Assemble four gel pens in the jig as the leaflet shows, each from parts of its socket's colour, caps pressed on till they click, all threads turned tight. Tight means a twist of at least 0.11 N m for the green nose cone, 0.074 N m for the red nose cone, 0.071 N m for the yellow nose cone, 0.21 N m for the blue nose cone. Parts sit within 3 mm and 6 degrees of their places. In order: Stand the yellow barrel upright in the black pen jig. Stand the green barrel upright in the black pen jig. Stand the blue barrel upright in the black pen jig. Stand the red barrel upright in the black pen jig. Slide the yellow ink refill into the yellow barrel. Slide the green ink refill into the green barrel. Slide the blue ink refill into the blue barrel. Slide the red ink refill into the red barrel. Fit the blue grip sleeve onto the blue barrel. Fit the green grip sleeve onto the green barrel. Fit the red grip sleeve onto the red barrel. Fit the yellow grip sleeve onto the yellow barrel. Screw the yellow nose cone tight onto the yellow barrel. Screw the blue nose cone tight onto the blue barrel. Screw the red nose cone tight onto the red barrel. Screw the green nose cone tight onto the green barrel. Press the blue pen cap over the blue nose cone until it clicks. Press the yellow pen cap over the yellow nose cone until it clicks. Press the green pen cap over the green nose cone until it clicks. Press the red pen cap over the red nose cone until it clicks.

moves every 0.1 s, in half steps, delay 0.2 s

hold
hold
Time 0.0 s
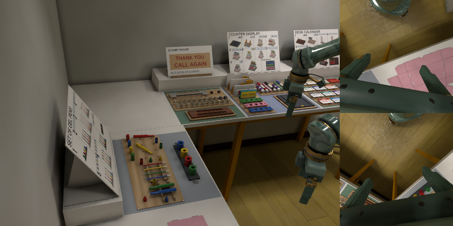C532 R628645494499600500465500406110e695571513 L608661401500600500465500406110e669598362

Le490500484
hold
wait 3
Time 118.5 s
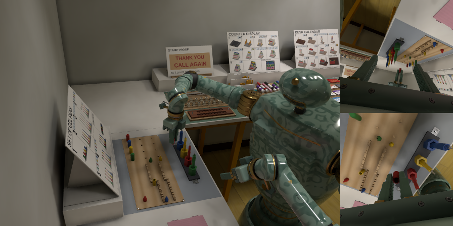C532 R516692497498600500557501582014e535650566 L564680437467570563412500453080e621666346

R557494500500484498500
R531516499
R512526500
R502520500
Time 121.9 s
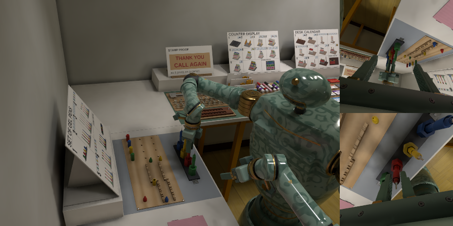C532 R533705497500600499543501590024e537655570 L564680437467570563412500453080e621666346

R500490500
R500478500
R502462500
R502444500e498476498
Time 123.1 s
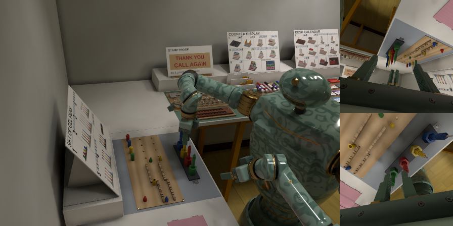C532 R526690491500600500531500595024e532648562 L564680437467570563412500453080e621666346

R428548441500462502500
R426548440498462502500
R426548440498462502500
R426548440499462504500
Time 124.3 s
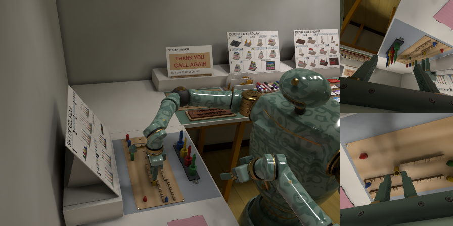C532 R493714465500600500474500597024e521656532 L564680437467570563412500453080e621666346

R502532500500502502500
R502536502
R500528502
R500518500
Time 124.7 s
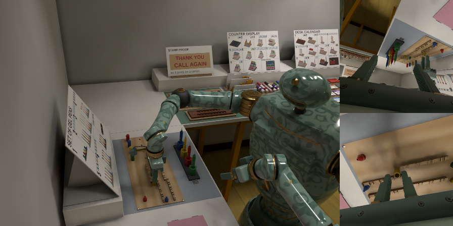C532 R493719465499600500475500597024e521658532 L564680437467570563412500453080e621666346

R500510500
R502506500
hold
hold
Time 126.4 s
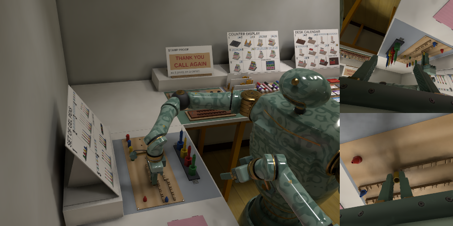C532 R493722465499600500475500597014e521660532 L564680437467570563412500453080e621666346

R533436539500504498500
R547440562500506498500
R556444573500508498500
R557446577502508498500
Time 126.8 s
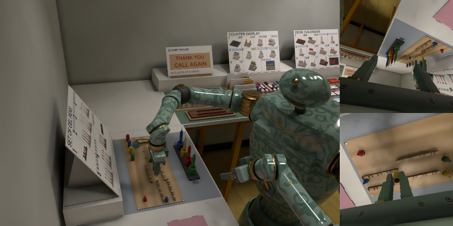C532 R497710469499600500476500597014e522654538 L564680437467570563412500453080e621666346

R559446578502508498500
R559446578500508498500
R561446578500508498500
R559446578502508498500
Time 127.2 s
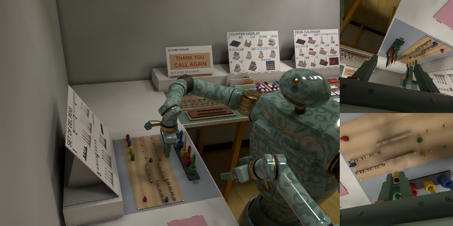C532 R508699485498600500482500598014e528649555 L564680437467570563412500453080e621666346

R559444578502508498500
R557448577502508498500
R551468566502508498500
R539492548
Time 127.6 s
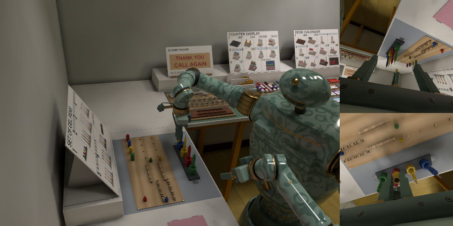C532 R520687501498600499488500599014e538647570 L564680437467570563412500453080e621666346

R520516527500502498500
R506528511
R502522502
hold
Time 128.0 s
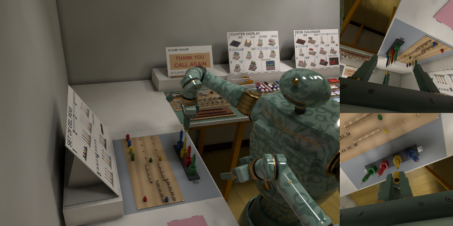C532 R528685512499600500491500600014e546649579 L564680437467570563412500453080e621666346

hold
hold
R500506500
R500514500
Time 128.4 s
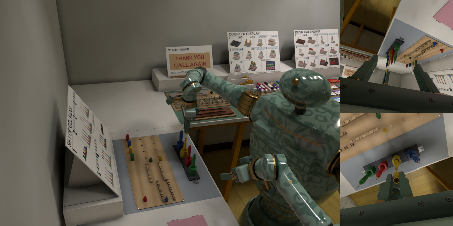C532 R528688512499600500491500600014e547650580 L564680437467570563412500453080e621666346

R500524502
R500530502
R500528500
R502520500
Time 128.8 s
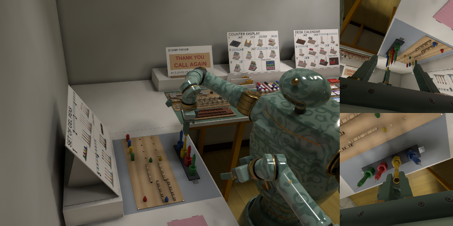C532 R528692512499600500491500600014e547650580 L564680437467570563412500453080e621666346

R502512500
R500508500
hold
hold
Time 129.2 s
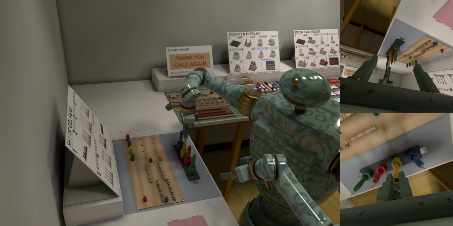C532 R528696512499600500491500600014e548652581 L564680437467570563412500453080e621666346

hold
R502508500
R502518500
R502528502
R502532502
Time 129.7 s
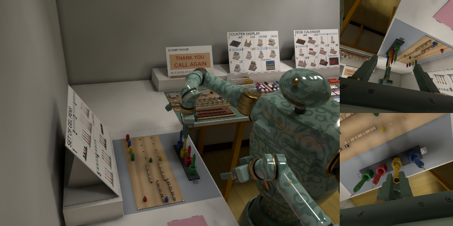C532 R528697512499600500491500600014e548652581 L564680437467570563412500453080e621666346

R500526500
R500514500
R500504500
hold
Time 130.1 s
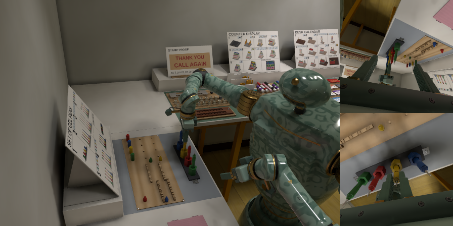C532 R528703512499600500491500600014e549653581 L564680437467570563412500453080e621666346

hold
R502500500500500500510
hold
hold
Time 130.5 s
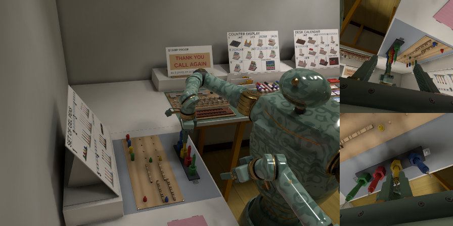C532 R528703512499600500491500600014e549653581 L564680437467570563412500453080e621666346

hold
R500490500
R500474500
R498460498500496500500
R494450497500488500500
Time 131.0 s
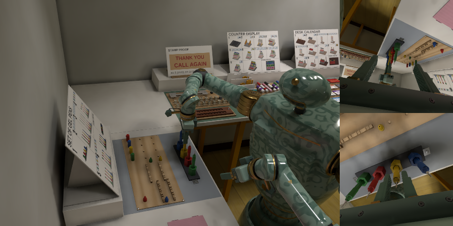C532 R528703512499600500491500600024e549653581 L564680437467570563412500453080e621666346

R482462495502466500500
R467490493502436500500e482490485
R453518489500412500500e481492481
R443534487500398500500e480496483
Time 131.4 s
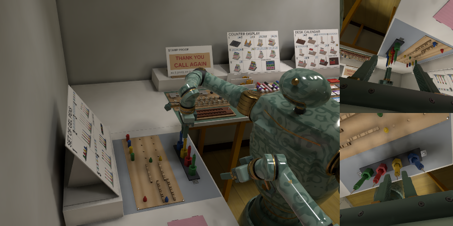C532 R526694511499600500480500598024e547651580 L564680437467570563412500453080e621666346

R442542485500392500500e475500476
R442544485500390500500e475500476
R441544487500390502500
R439542487500390502500
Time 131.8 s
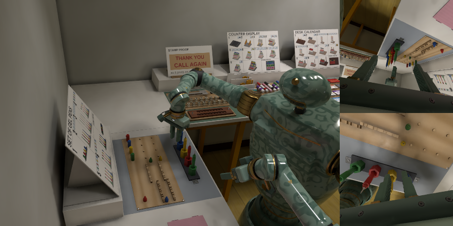C532 R515700509500600500422500562024e542650575 L564680437467570563412500453080e621666346

R449544488500406502500
R465548493500434500500
R482538497500462500500
R494520499
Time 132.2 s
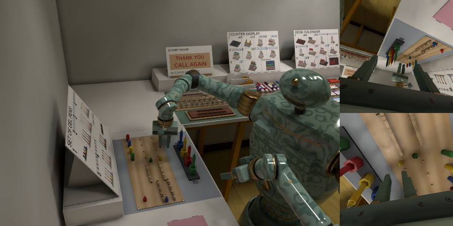C532 R503709506500600500400500491024e537651569 L564680437467570563412500453080e621666346

hold
hold
hold
R500518500498500502500
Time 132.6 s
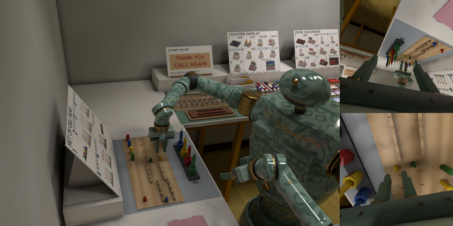C532 R501715505500600500403500474024e536652568 L564680437467570563412500453080e621666346

R502536498
R502548500
R500548500
R500536500
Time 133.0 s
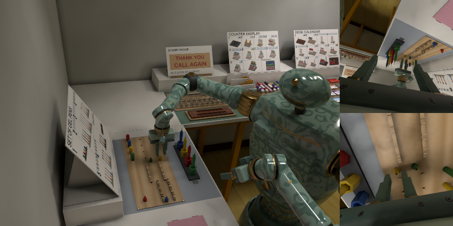C532 R501720505499600500403499474024e536653568 L564680437467570563412500453080e621666346

R502522500
hold
R500502500
hold
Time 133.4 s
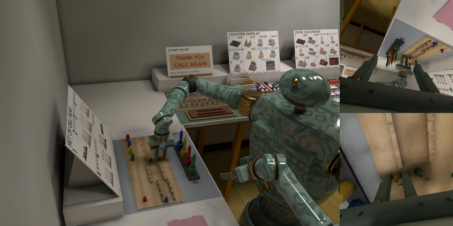C532 R501727505500600500403499474024e535656567 L564680437467570563412500453080e621666346

R500500500500500500488
R502498500
hold
hold
R500500500500500500496
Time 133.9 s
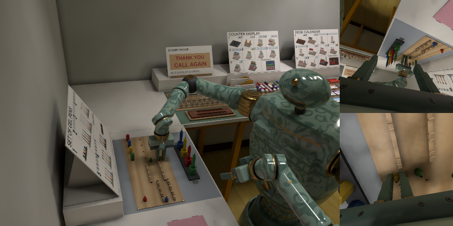C532 R500727505499600500403499474016e535656567 L564680437467570563412500453080e621666346

hold
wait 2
R502484500
R502466500
R510446503500492502500
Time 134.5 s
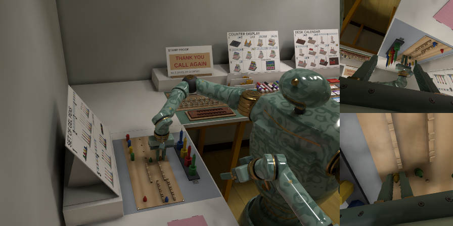C532 R500727505500600500403499474016e535656567 L564680437467570563412500453080e621666346

R519432505500480500500
R539422510502460500500
R557418513502440498500
R568416516502428498500
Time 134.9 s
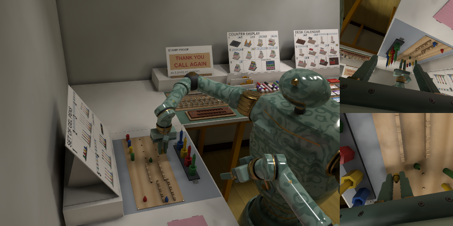C532 R503715506499600499406498465016e537653569 L564680437467570563412500453080e621666346

R572416517502424498500
R574418517502424498500
R572422517502426498500
R562444515500436498500
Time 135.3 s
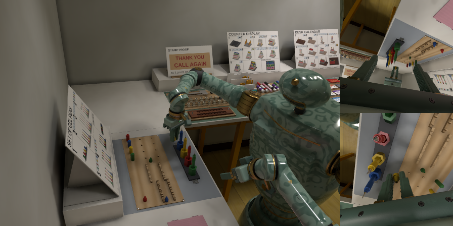C532 R517697509498600500436498423016e543649576 L564680437467570563412500453080e621666346

R549474511501450496500
R527506506503472496500
R510524501
R502520500
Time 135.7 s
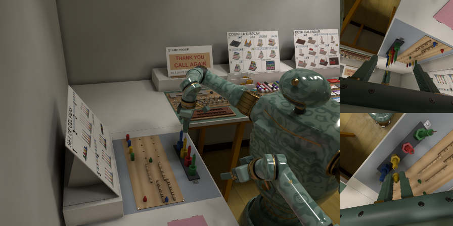C532 R529688512499600500472499404016e547649580 L564680437467570563412500453080e621666346

hold
R502500500
hold
R500500500
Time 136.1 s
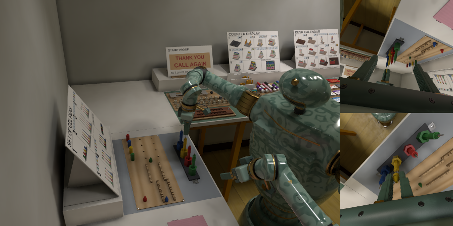C532 R529692512500600500474500404016e548649580 L564680437467570563412500453080e621666346

R500504502498500500500
R500508502
R500516500
R500524500498498500500
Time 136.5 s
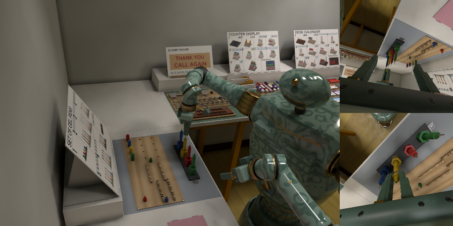C532 R529692512500600500474500404016e548650581 L564680437467570563412500453080e621666346

R500526500498488500500
R502522500500476502500
R502514500500462502500
R502508500500450500500
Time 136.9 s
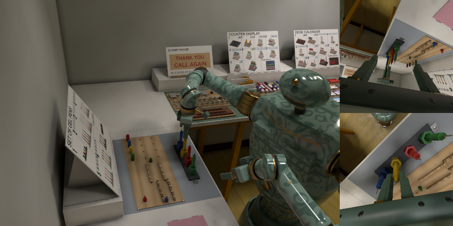C532 R529697512500600499479499402016e549651581 L564680437467570563412500453080e621666346

R500504500500444500500
R500504500500446500500
R500504500500458500500e498494500
R502504500500472500500
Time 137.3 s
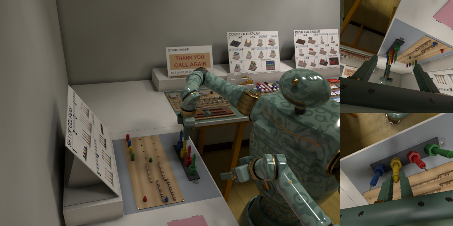C532 R529699512500600499515499401016e549652582 L564680437467570563412500453080e621666346

R500504500500486500500
R500504500500494500500
hold
hold
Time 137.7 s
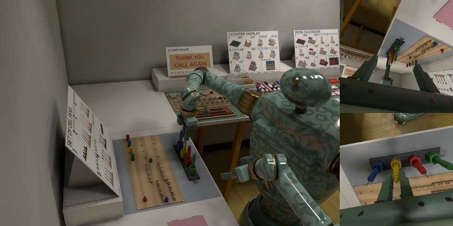C532 R529699512500600499532499405016e549651581 L564680437467570563412500453080e621666346

R500504500500524500500
R500504500500552500500
R502502500500582500500
R502502500500606500500
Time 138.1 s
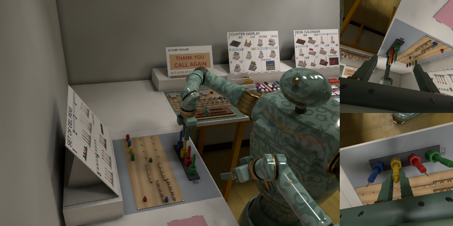C532 R529699512500600499522499403016e549651581 L564680437467570563412500453080e621666346

R500504500500618498500
R500502502500622498500
R502502502500622498500
R502502500500622500500
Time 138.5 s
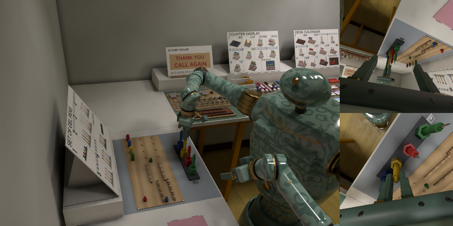C532 R529699512500600499450499413016e549651581 L564680437467570563412500453080e621666346

R502502500500622500500
R500502500500622498500
R500502500500622498500e500494500 Le500500498
R502502500500622498500
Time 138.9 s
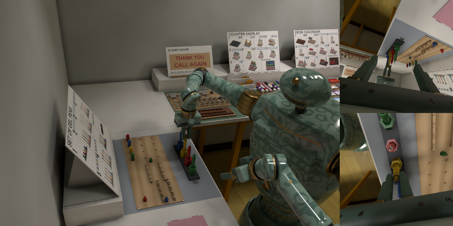C532 R529699512500600499402499482016e549652581 L564680437467570563412500453080e621666346

R502502500500622500500
R502502502500620498500
R502502500500620498500
R502502500500622498500
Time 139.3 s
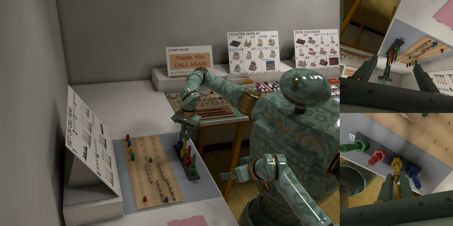C532 R529699512500600499422500563016e549651581 L564680437467570563412500453080e621665346

R502502500502620498500
R502502500500620498500
R500502500500620500500
R500502500500622500500
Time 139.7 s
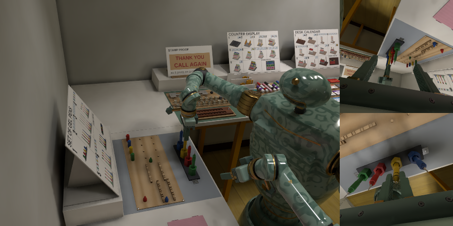C532 R529699512500600499497501600016e549652581 L564680437467570563412500453080e621665346

R502502500500622498500
R502502500500620498500
R502500500500620498500
R502500500500620498500e498496500
